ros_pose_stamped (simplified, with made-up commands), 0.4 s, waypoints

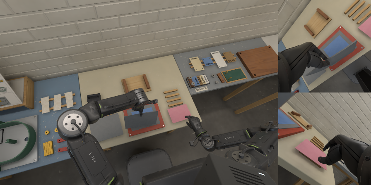R 330 -252 893, 48 2 -88, 88 3 48, 14, tips 13 21 104, 12 58 105, 6 36 62, -8 34 55, -18 33 50. L 415 46 1016, -57 0 -82, -82 0 57, 0, tips 13 -31 105, 14 -45 106, 6 -37 56, -8 -35 50, -18 -34 45. Base. Camera 205 153 1830, 38 -15 -91, -26 -96 5
right_pose: {position: {x: 0.3296, y: -0.2521, z: 0.8932}, orientation: {x: 0.671, y: 0.698, z: 0.179, w: 0.172}}
right_gripper: {position: 0.0137}
right_thumb: {thumb_x: 0.0126, thumb_y: 0.0209, thumb_z: 0.1044}
right_index: {index_x: 0.0124, index_y: 0.0581, index_z: 0.1051}
right_middle: {middle_x: 0.0055, middle_y: 0.0363, middle_z: 0.0624}
right_ring: {ring_x: -0.0082, ring_y: 0.0338, ring_z: 0.0552}
right_little: {little_x: -0.0182, little_y: 0.0331, little_z: 0.0500}
left_pose: {position: {x: 0.4150, y: 0.0460, z: 1.0161}, orientation: {x: 0.674, y: -0.676, z: -0.212, w: 0.209}}
left_gripper: {position: 0.0000}
left_thumb: {thumb_x: 0.0126, thumb_y: -0.0314, thumb_z: 0.1055}
left_index: {index_x: 0.0136, index_y: -0.0453, index_z: 0.1061}
left_middle: {middle_x: 0.0055, middle_y: -0.0366, middle_z: 0.0559}
left_ring: {ring_x: -0.0081, ring_y: -0.0346, ring_z: 0.0501}
left_little: {little_x: -0.0180, little_y: -0.0341, little_z: 0.0453}
base: {forward: 0.0000, left: 0.0000, turn_left: 0.000}

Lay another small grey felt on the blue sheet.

right_pose: {position: {x: 0.3297, y: -0.2523, z: 0.8932}, orientation: {x: 0.671, y: 0.699, z: 0.179, w: 0.171}}
right_gripper: {position: 0.0135}
right_thumb: {thumb_x: 0.0126, thumb_y: 0.0211, thumb_z: 0.1044}
right_index: {index_x: 0.0121, index_y: 0.0584, index_z: 0.1051}
right_middle: {middle_x: 0.0055, middle_y: 0.0364, middle_z: 0.0626}
right_ring: {ring_x: -0.0082, ring_y: 0.0331, ring_z: 0.0546}
right_little: {little_x: -0.0181, little_y: 0.0331, little_z: 0.0501}
left_pose: {position: {x: 0.4109, y: 0.0072, z: 1.0131}, orientation: {x: 0.674, y: -0.677, z: -0.208, w: 0.211}}
left_gripper: {position: 0.0003}
left_thumb: {thumb_x: 0.0131, thumb_y: -0.0413, thumb_z: 0.1026}
left_index: {index_x: 0.0150, index_y: -0.0357, index_z: 0.1033}
left_middle: {middle_x: 0.0055, middle_y: -0.0366, middle_z: 0.0558}
left_ring: {ring_x: -0.0082, ring_y: -0.0347, ring_z: 0.0499}
left_little: {little_x: -0.0174, little_y: -0.0333, little_z: 0.0459}
base: {forward: 0.0000, left: 0.0002, turn_left: 0.000}
